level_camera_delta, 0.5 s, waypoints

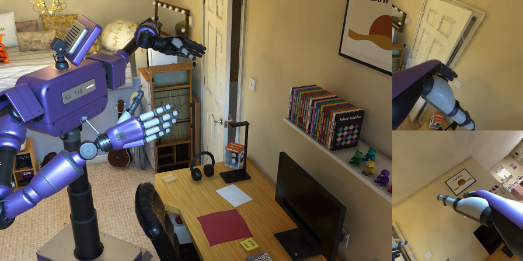R -223 748 1692, 51 -2 86, 79 -39 -48, 104, tips 138 115 172, 45 239 184, 7 250 196, -27 223 197, -58 195 170. L 7 632 2353, 87 41 -28, -31 0 -95, 168, tips 26 18 216, 37 -182 218, 7 -183 219, -22 -184 213, -49 -181 180. Camera 2245, 0 44 90, 100 0 0

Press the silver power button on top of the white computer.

R500500501499499500410t457533478i486426536m499421515r500452507l493484501 L500500500500500500500
